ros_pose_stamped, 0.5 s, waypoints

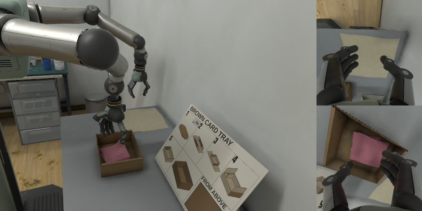R 413 -245 110, -1 1 -100, -46 89 1, 67, tips 0 -49 145, 23 39 147, 0 36 147, -23 36 147. L 648 114 125, -2 0 -100, 100 -8 -2, 54, tips 0 37 145, 23 -35 146, 0 -35 147, -23 -35 146. Base. Camera 228 -1029 670, 39 80 -45, 91 -40 8
right_pose: {position: {x: 0.4129, y: -0.2449, z: 0.1100}, orientation: {x: 0.234, y: -0.972, z: -0.004, w: 0.005}}
right_gripper: {position: 0.0672}
right_thumb: {thumb_x: 0.0000, thumb_y: -0.0492, thumb_z: 0.1455}
right_index: {index_x: 0.0230, index_y: 0.0389, index_z: 0.1469}
right_middle: {middle_x: 0.0000, middle_y: 0.0357, middle_z: 0.1470}
right_ring: {ring_x: -0.0230, ring_y: 0.0364, ring_z: 0.1469}
left_pose: {position: {x: 0.6481, y: 0.1144, z: 0.1253}, orientation: {x: -0.735, y: -0.678, z: 0.004, w: 0.007}}
left_gripper: {position: 0.0540}
left_thumb: {thumb_x: 0.0000, thumb_y: 0.0368, thumb_z: 0.1448}
left_index: {index_x: 0.0230, index_y: -0.0350, index_z: 0.1463}
left_middle: {middle_x: 0.0000, middle_y: -0.0349, middle_z: 0.1466}
left_ring: {ring_x: -0.0230, ring_y: -0.0349, ring_z: 0.1464}
base: {forward: 0.0000, left: 0.0000, turn_left: 0.000}

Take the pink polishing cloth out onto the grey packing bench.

right_pose: {position: {x: 0.4116, y: -0.2332, z: 0.1080}, orientation: {x: 0.362, y: -0.932, z: -0.005, w: 0.008}}
right_gripper: {position: 0.0362}
right_thumb: {thumb_x: 0.0000, thumb_y: -0.0307, thumb_z: 0.1455}
right_index: {index_x: 0.0230, index_y: 0.0235, index_z: 0.1470}
right_middle: {middle_x: 0.0000, middle_y: 0.0212, middle_z: 0.1470}
right_ring: {ring_x: -0.0230, ring_y: 0.0218, ring_z: 0.1470}
left_pose: {position: {x: 0.6482, y: 0.1143, z: 0.1255}, orientation: {x: -0.735, y: -0.678, z: 0.005, w: 0.007}}
left_gripper: {position: 0.0548}
left_thumb: {thumb_x: 0.0000, thumb_y: 0.0367, thumb_z: 0.1448}
left_index: {index_x: 0.0230, index_y: -0.0353, index_z: 0.1463}
left_middle: {middle_x: 0.0000, middle_y: -0.0353, middle_z: 0.1466}
left_ring: {ring_x: -0.0230, ring_y: -0.0352, ring_z: 0.1464}
